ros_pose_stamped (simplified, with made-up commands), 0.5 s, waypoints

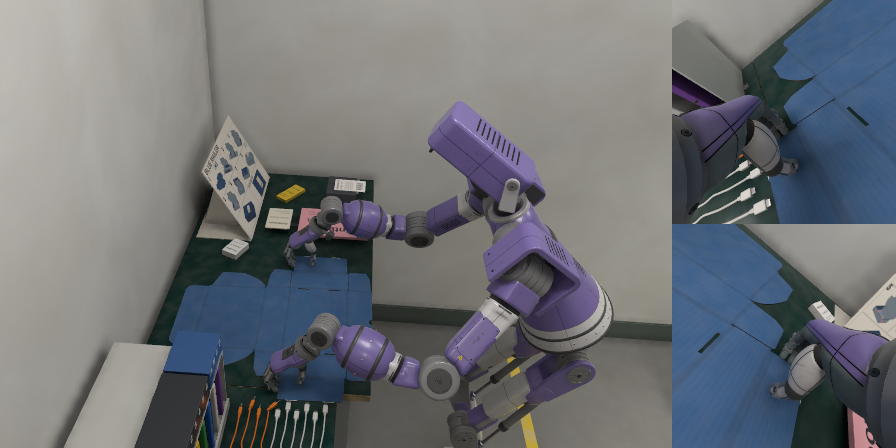R 638 -234 797, -9 -1 -100, 100 1 -9, 42, tips 15 19 124, 21 76 126, 4 76 125, -12 75 122. L 621 254 797, -8 0 -100, -100 -2 8, 43, tips 15 -18 124, 21 -77 126, 4 -76 125, -12 -76 122. Base. Camera 479 1323 2065, 3 -82 -58, -100 -6 4
right_pose: {position: {x: 0.6377, y: -0.2341, z: 0.7974}, orientation: {x: -0.701, y: -0.712, z: 0.032, w: 0.028}}
right_gripper: {position: 0.0422}
right_thumb: {thumb_x: 0.0151, thumb_y: 0.0187, thumb_z: 0.1242}
right_index: {index_x: 0.0209, index_y: 0.0760, index_z: 0.1256}
right_middle: {middle_x: 0.0040, middle_y: 0.0758, middle_z: 0.1250}
right_ring: {ring_x: -0.0124, ring_y: 0.0754, ring_z: 0.1218}
left_pose: {position: {x: 0.6213, y: 0.2542, z: 0.7973}, orientation: {x: 0.713, y: -0.700, z: -0.029, w: 0.029}}
left_gripper: {position: 0.0430}
left_thumb: {thumb_x: 0.0152, thumb_y: -0.0183, thumb_z: 0.1242}
left_index: {index_x: 0.0208, index_y: -0.0768, index_z: 0.1257}
left_middle: {middle_x: 0.0040, middle_y: -0.0757, middle_z: 0.1250}
left_ring: {ring_x: -0.0124, ring_y: -0.0761, ring_z: 0.1217}
base: {forward: 0.0000, left: 0.0000, turn_left: 0.000}

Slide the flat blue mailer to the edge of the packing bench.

right_pose: {position: {x: 0.5675, y: -0.2387, z: 0.7954}, orientation: {x: -0.700, y: -0.712, z: 0.034, w: 0.034}}
right_gripper: {position: 0.0404}
right_thumb: {thumb_x: 0.0153, thumb_y: 0.0185, thumb_z: 0.1242}
right_index: {index_x: 0.0210, index_y: 0.0728, index_z: 0.1246}
right_middle: {middle_x: 0.0040, middle_y: 0.0754, middle_z: 0.1252}
right_ring: {ring_x: -0.0125, ring_y: 0.0759, ring_z: 0.1217}
left_pose: {position: {x: 0.5431, y: 0.2503, z: 0.7936}, orientation: {x: 0.712, y: -0.700, z: -0.034, w: 0.036}}
left_gripper: {position: 0.0406}
left_thumb: {thumb_x: 0.0153, thumb_y: -0.0181, thumb_z: 0.1242}
left_index: {index_x: 0.0209, index_y: -0.0728, index_z: 0.1256}
left_middle: {middle_x: 0.0041, middle_y: -0.0744, middle_z: 0.1250}
left_ring: {ring_x: -0.0125, ring_y: -0.0763, ring_z: 0.1216}
base: {forward: 0.0000, left: -0.0002, turn_left: 0.000}
